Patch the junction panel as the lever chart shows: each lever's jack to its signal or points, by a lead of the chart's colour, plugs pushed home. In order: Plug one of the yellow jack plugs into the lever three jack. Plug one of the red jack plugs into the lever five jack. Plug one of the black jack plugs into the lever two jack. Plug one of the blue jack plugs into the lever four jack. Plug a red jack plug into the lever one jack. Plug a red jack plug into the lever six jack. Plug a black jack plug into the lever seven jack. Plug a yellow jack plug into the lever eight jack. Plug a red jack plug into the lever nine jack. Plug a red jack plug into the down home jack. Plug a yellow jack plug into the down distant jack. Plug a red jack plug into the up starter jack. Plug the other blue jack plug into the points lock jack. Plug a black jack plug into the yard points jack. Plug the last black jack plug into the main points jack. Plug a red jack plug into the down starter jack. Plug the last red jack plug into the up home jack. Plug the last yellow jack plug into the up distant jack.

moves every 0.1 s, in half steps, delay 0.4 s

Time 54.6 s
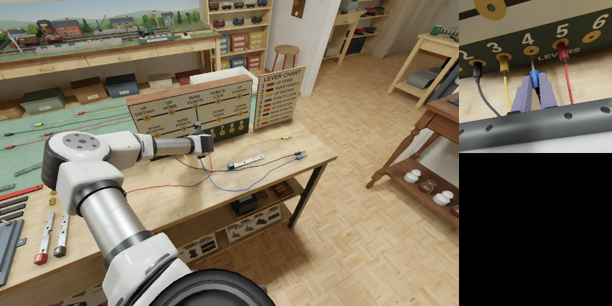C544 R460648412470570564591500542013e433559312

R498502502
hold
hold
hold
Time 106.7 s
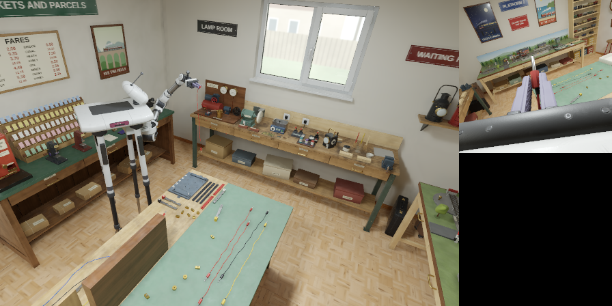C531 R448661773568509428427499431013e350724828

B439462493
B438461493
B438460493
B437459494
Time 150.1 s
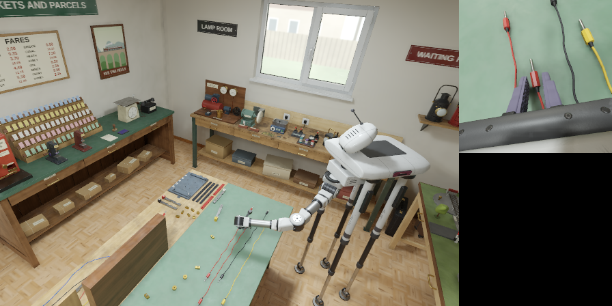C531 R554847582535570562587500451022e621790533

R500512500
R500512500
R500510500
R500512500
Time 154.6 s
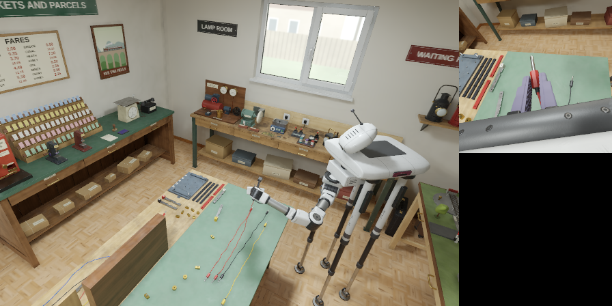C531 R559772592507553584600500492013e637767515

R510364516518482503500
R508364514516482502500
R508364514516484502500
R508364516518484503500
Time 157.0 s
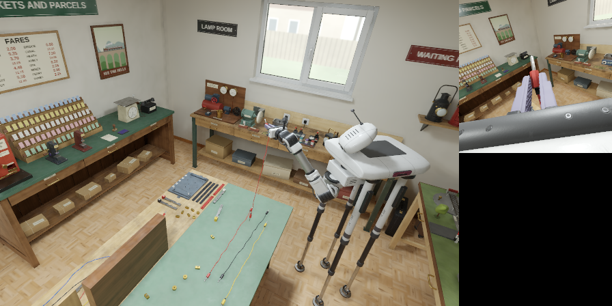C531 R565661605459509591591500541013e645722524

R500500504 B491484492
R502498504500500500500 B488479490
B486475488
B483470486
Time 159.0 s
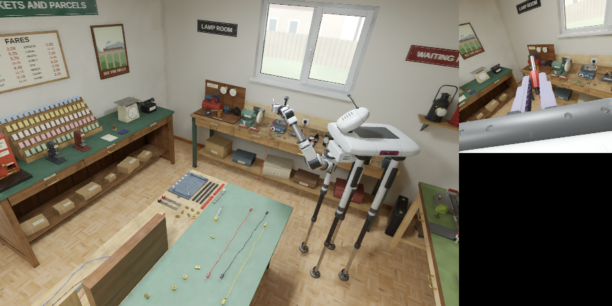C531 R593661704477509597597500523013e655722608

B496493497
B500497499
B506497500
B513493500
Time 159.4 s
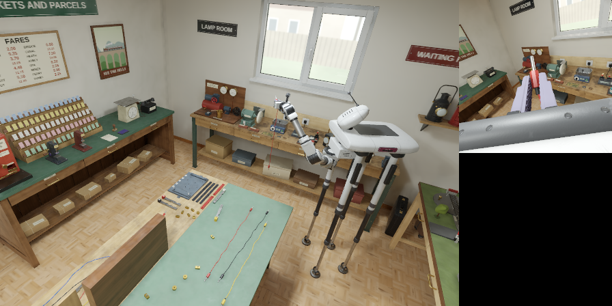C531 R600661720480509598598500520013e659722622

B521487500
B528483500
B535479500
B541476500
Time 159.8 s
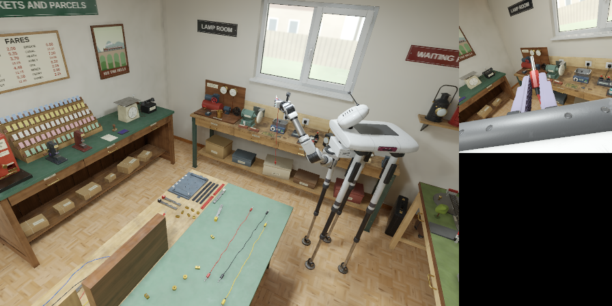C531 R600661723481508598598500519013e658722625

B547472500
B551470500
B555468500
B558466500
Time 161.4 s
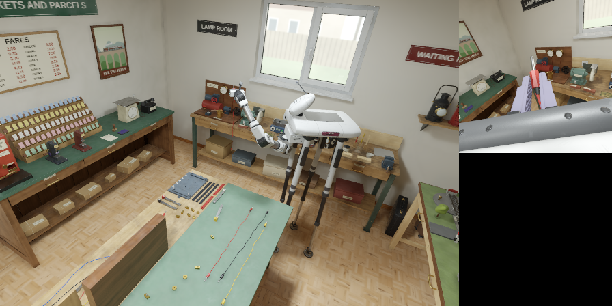C531 R516661772481509598598500519013e575722674

B521488500
B514492500
hold
B501499500
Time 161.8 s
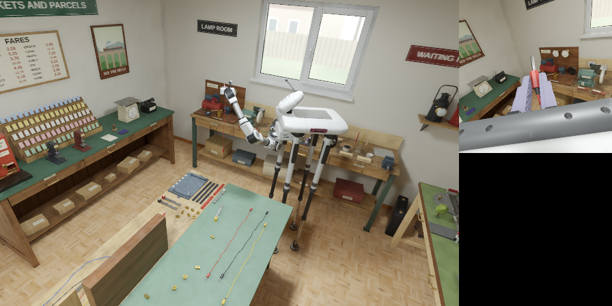C531 R499662781481509598598500519013e557722684

B500500500
B502499500
B504498500
B505497500
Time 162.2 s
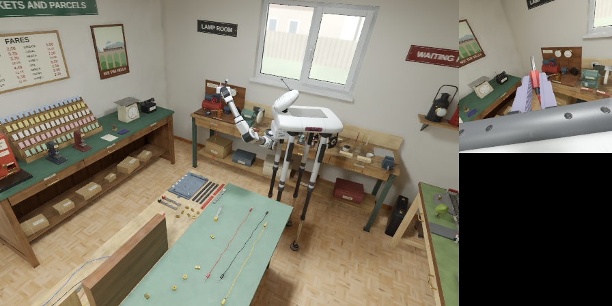C531 R491662786481509598598500519013e550722688

B505497500
B505497500
B506496500
B507496500
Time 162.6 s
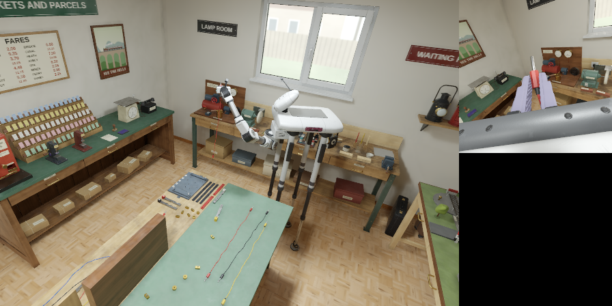C531 R492661786481508598598500519013e550722688

B508495500
B508495500
B509495500
B509495500
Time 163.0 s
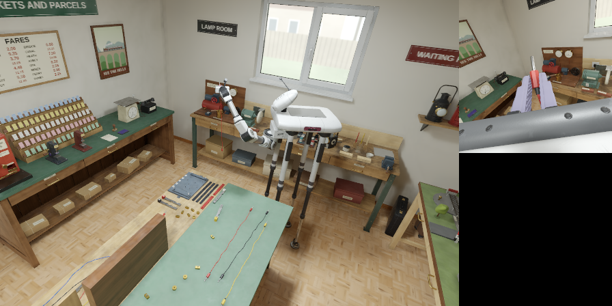C531 R489661787481508598598500519013e548722689

B509495500
B509495500
B509494500
B510494500
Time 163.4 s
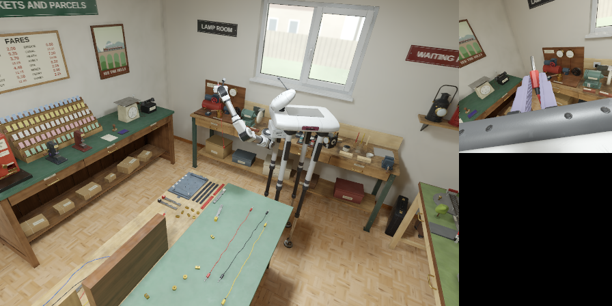C531 R486661790481509598598500519013e544722691

B510494500
B509495500
B509495501
B509495500
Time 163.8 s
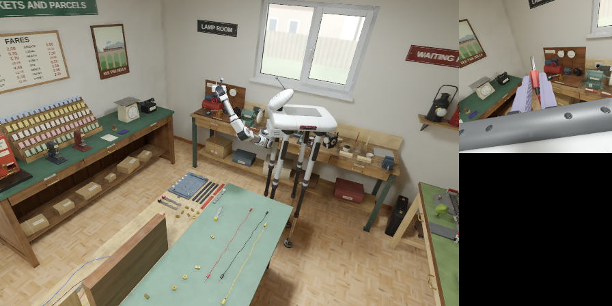C531 R482661791481509598598500519013e540722694

B508495500
B507495500
B507496500
B507496500
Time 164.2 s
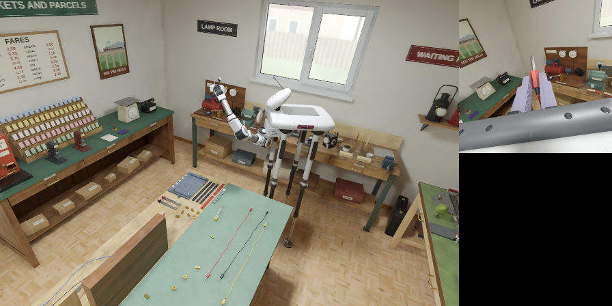C531 R478661794481509598598500519013e536722696

B506497500
B505497500
B504498500
B503498500
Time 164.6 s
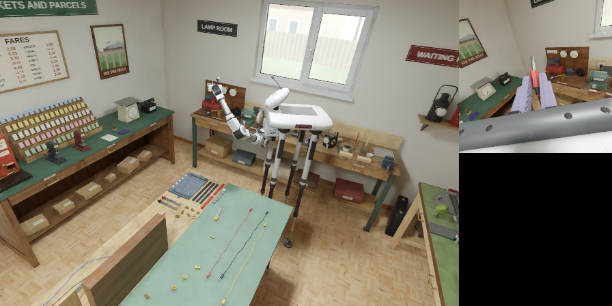C531 R475661796481509598598500519013e533722698

B502498500
hold
hold
B501500500
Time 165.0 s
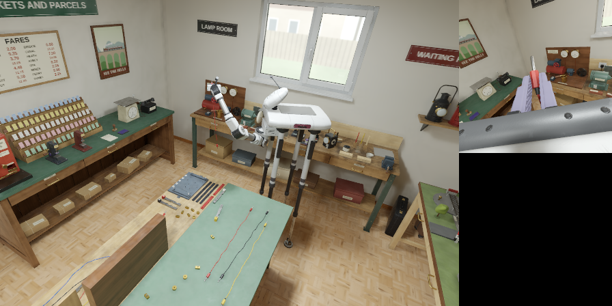C531 R472661797481509598598500519013e531722699

hold
hold
B501499500
R502498500
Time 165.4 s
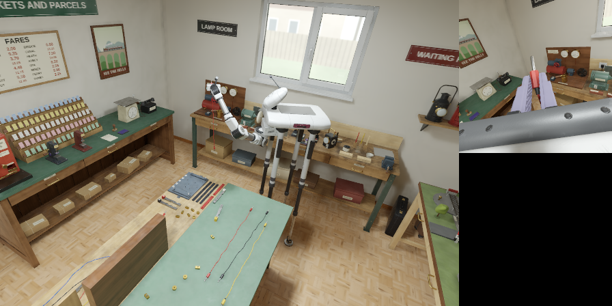C531 R471661798481509598598500519013e530722700

B502499500
B503499500
B503499500
B502498500
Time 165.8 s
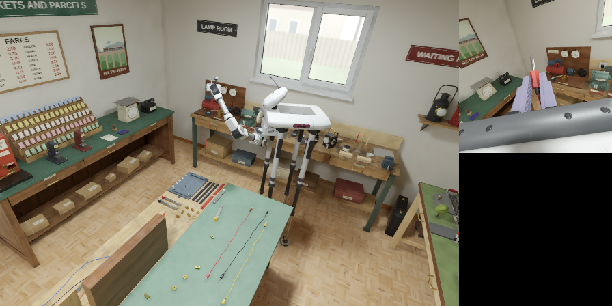C531 R471661798481509598598500519013e530722700

B502498500
B503498500
B504498500
B504498500
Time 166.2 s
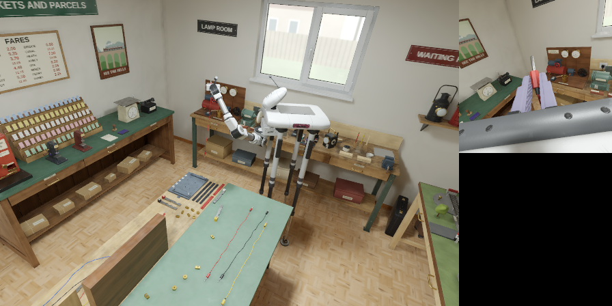C531 R470661798481509598598500520013e529722700

B504498500
B504498500
B504498500
B504497500
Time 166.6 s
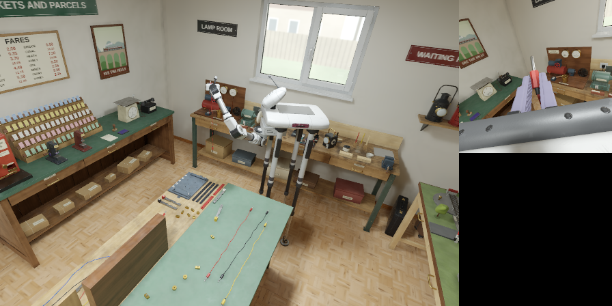C531 R469661799481509598598500520013e528722701

B505497500
B505497500
B505497500
B504497500
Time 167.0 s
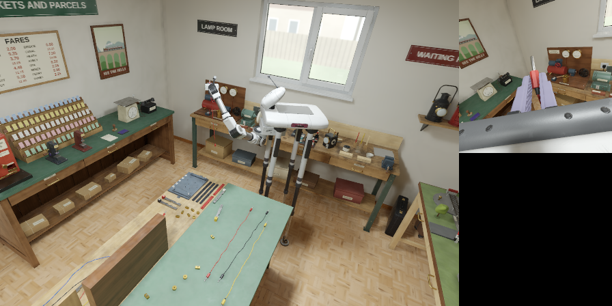C531 R467661800481509598598500520013e526722702

B505497500
B505498500
B505498500
B504497500
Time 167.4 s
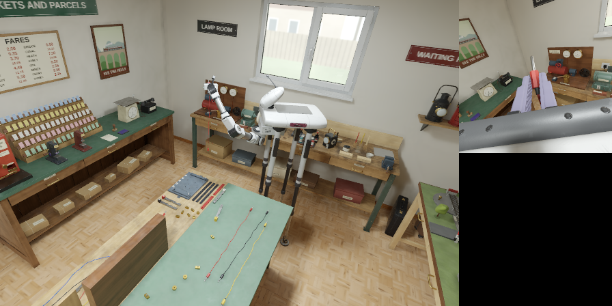C531 R465661801481509598598500520013e524722703

B505497500
B505497500
B505497500
B504497500
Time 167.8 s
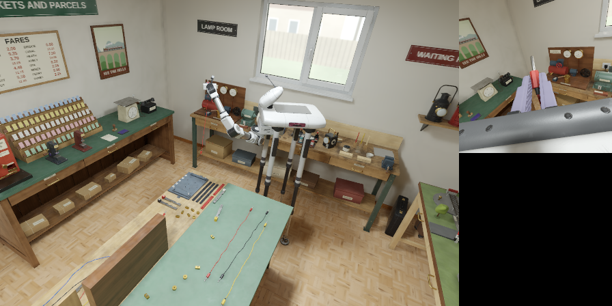C531 R463661802481509598598500520013e522722704

B504498500
B504498500
B504498500
B504497500
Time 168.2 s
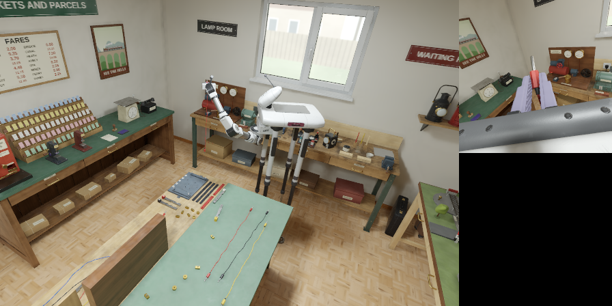C531 R461661804481509598598500520013e520722706

B504497500
B504498500
B503499500
B503499500
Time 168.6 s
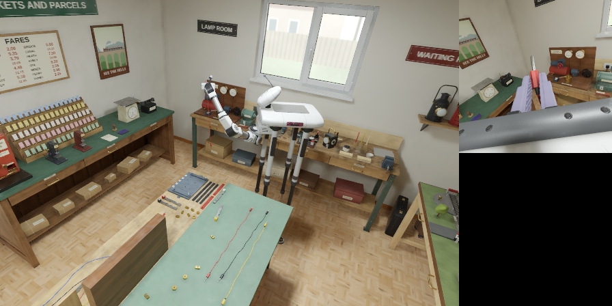C531 R459661804481508598598500520013e518722707

B503498500
hold
B502498500
hold
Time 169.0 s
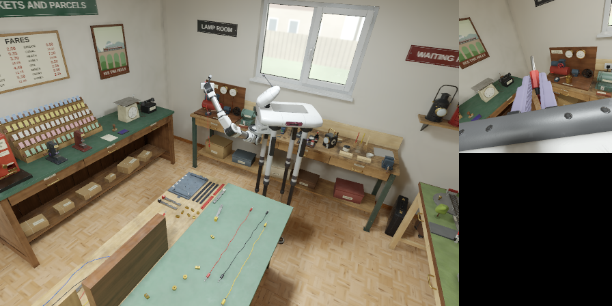C531 R458661806481509598598500519013e516722707

B502499500
hold
hold
hold
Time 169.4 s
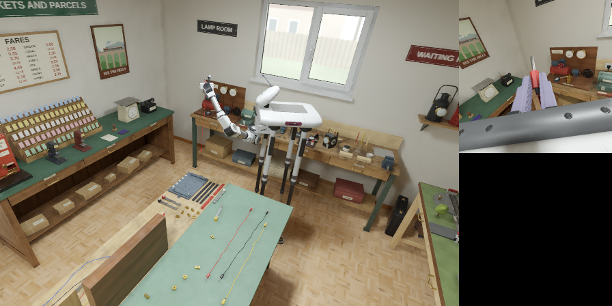C531 R457661806481509598598500519013e515722708

B501499500
B504498500
B509495500
B516491500
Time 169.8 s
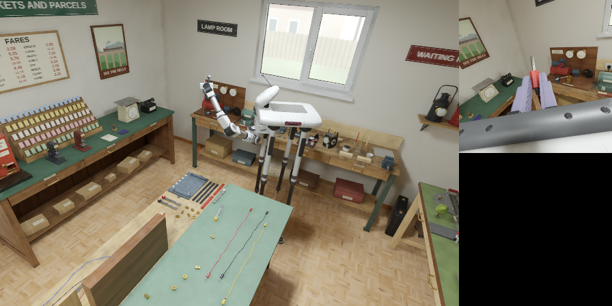C531 R456661806481509598598500519013e515722708

B523486500
B529483500
B535479500
B540476500
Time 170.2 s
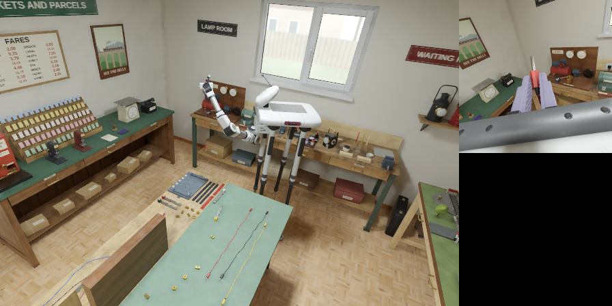C531 R456661807481508598598500520013e513722709

B545473500
B550471500
B554469500
B557467500
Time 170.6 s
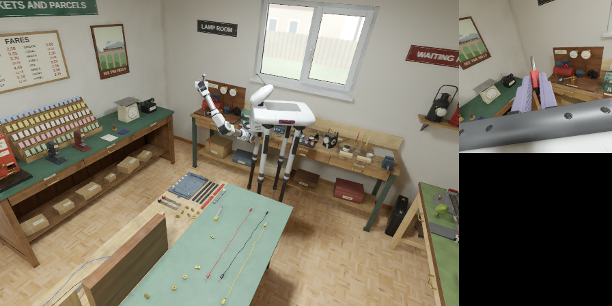C531 R443661814481509598598500520013e502722716

B559465500
B562463501
B563463501
B564463500
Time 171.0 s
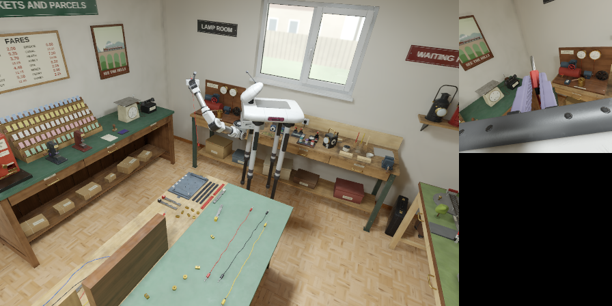C531 R422661826481509598598500520013e481722728

B563463499
B562463500
B561464500
B559465500
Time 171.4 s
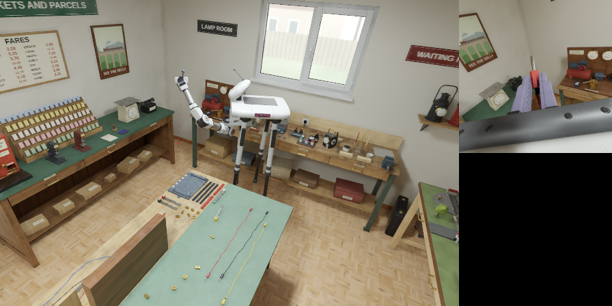C531 R396661841480509598598500520013e455722743

B556467500
B552470500
B547472500
B542475500
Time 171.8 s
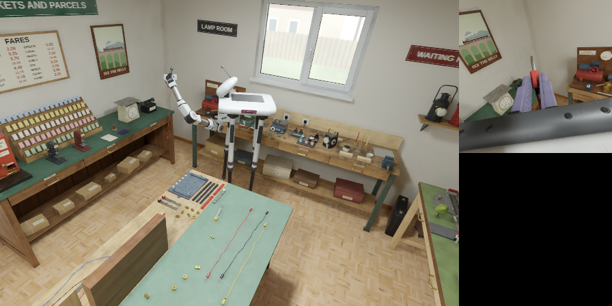C531 R370661857480509598598500520013e428722759

B538478500
B532481500
B526485500
B520489500
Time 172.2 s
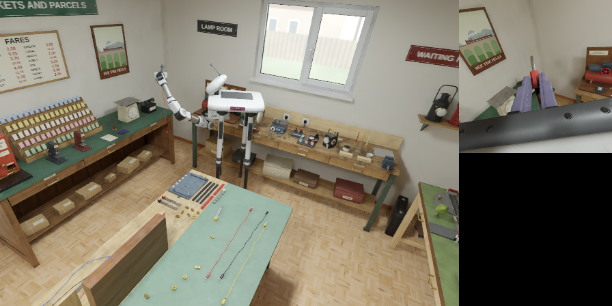C531 R349661869481509598598500519013e406722772

B513492500
B506496501
B504497504
B509494512
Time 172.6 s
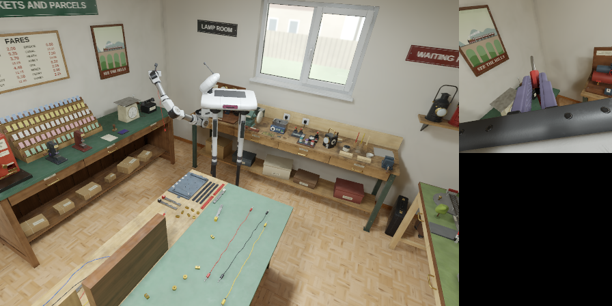C531 R333661878481509598598500520013e392722780

B518489524
B527483535
B535478545
B542474555
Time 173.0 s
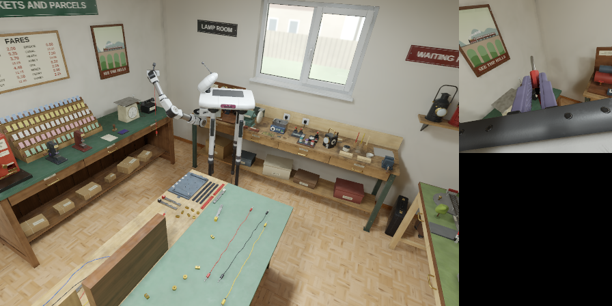C531 R329661880480509598598500520013e388722782

B548471563
B553469569
B556467574
B559466577
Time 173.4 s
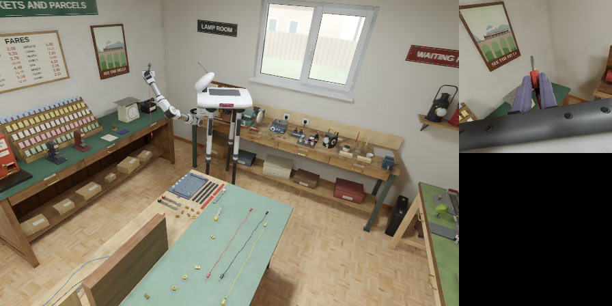C531 R316661869471509595596500529013e384722777

B560466578
B559466578
B557467576
B554468571
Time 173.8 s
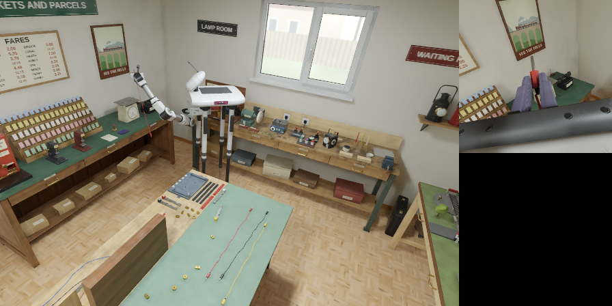C531 R291661843453509588588500548013e376722766

B550470565
B544473559
B538477550
B530482540
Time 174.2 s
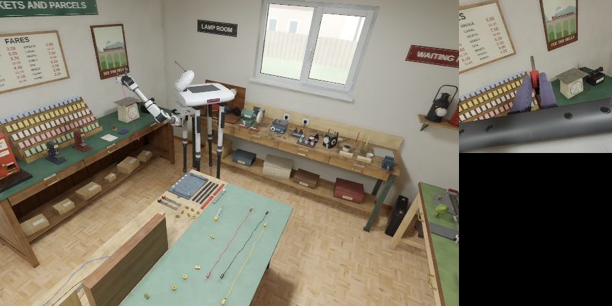C531 R269661807434509575575500566013e369722752

B522487529
B513491518
B505496508
hold
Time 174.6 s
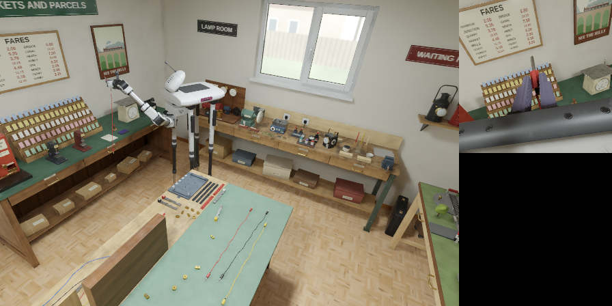C531 R258661777422509562562500578013e367722740

B500500501
B502498503
B504497504
B505497505
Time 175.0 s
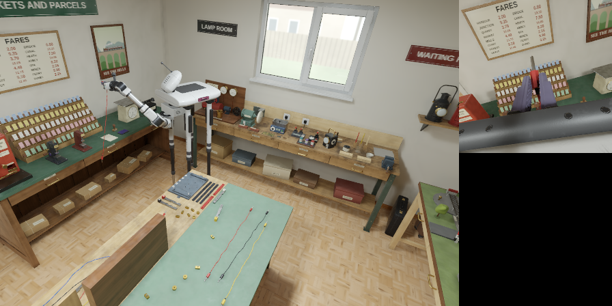C531 R256661765418509557557500582013e366722736

B505497507
B505496508
B506496509
B507495509
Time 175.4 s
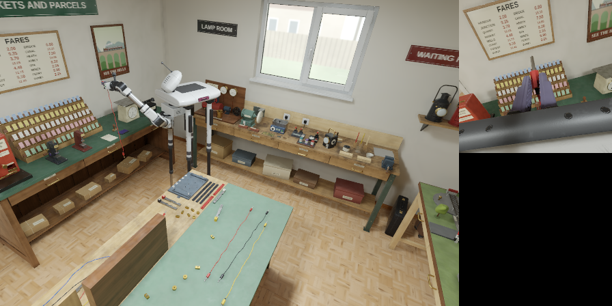C531 R256661765418509556556500583013e366722735

B508495510
B508495511
B508495511
B509494511
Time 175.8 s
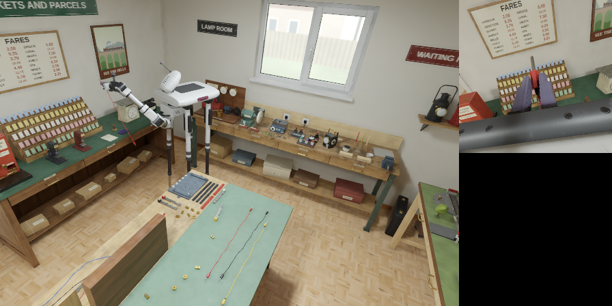C531 R256661761417508555555500584013e366722734

B509494512
B509494513
B509494513
B509494512
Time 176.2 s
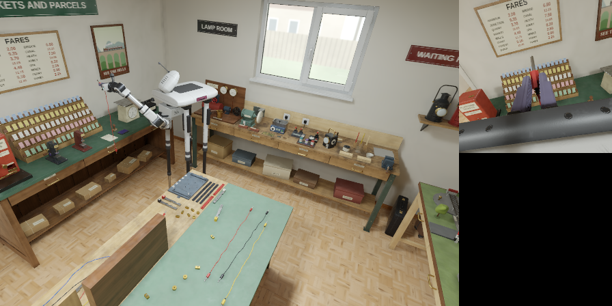C531 R255661755415509552552500585013e366722732

B509494512
B509494512
B509494512
B508495511
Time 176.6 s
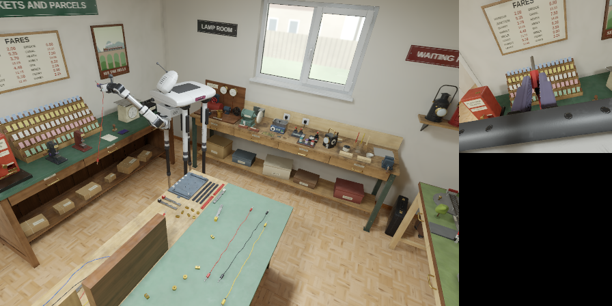C531 R254661748413508549549500587013e366722729

B508495511
B507495510
B507495509
B506496508
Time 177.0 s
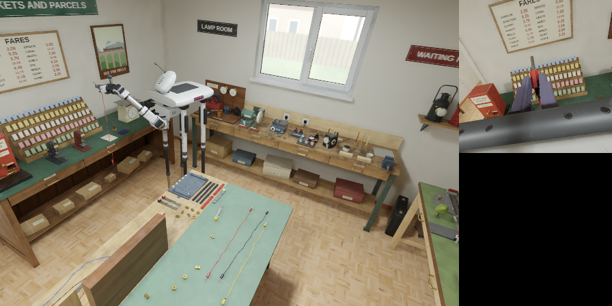C531 R253661743412509546546500589013e366722727

B505497507
B504497506
B504497505
B503498504
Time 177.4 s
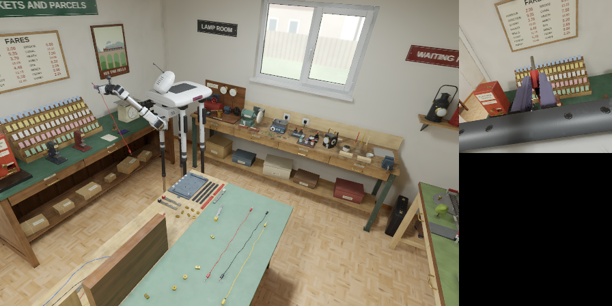C531 R253661737410509543543500590013e367722725

B502499503
hold
hold
B501499501
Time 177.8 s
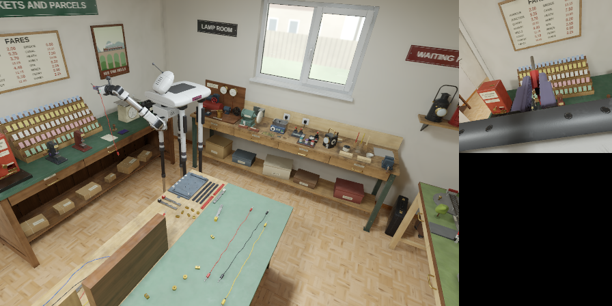C531 R253661733409508541541500591013e367722724

hold
hold
B501500501
B502499502
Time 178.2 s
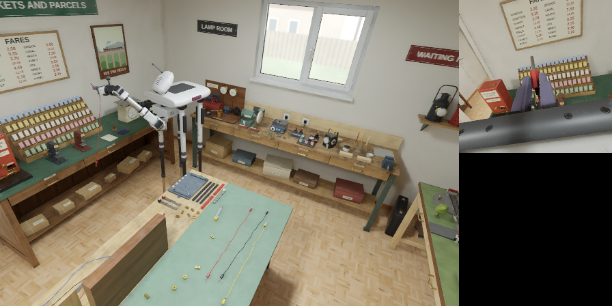C531 R253661732409508541541500591013e367722723

B502499503
B502498503
B502498503
B503498504
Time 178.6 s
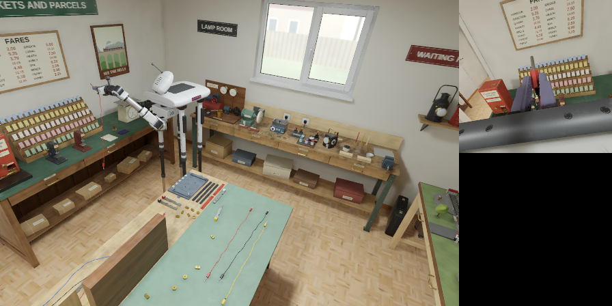C531 R253661732409509541541500591013e367722723

B503498504
B503498504
B503498504
B504498505
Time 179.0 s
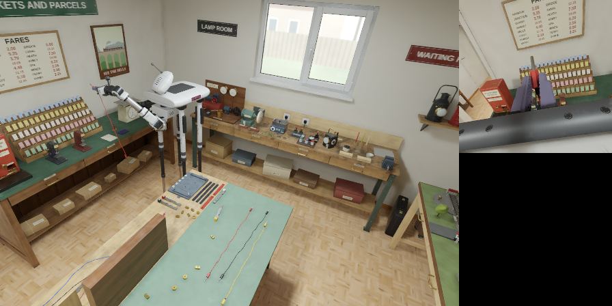C531 R253661730409509540540500592013e367722722

B504498506
B504497506
B504497505
B504497505
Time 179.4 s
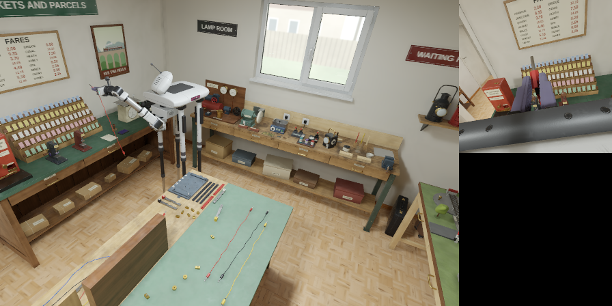C531 R253661728408509539539500592013e367722722

B504497506
B504497506
B505497506
B505497506
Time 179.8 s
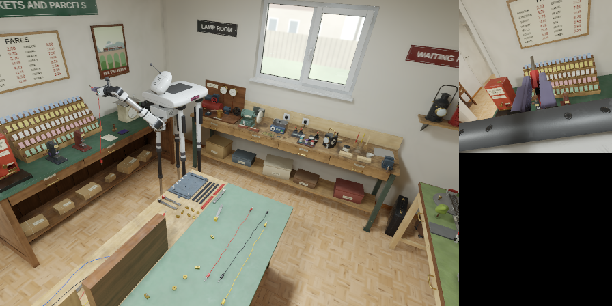C531 R253661725408508537537500593013e367722720

B505497507
B504497507
B504497506
B505497506
